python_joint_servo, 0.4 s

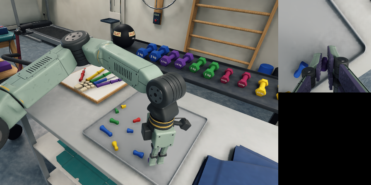R joints -10 107 84 111 72 89 -61, 530 -334 49, 0 0 -100, -65 -76 0, 9. Torso joints 564. Base. Camera 212 -480 511, 68 47 -55, 59 -80 5
arm.servo_j([-0.175, 1.863, 1.471, 1.939, 1.262, 1.556, -1.069])
arm.gripper.move(0.009)
torso.move(0.564)
base.move(0.000, 0.000, 0.000)

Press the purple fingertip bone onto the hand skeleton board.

arm.servo_j([-0.174, 1.882, 1.447, 1.924, 1.236, 1.576, -1.062])
arm.gripper.move(0.000)
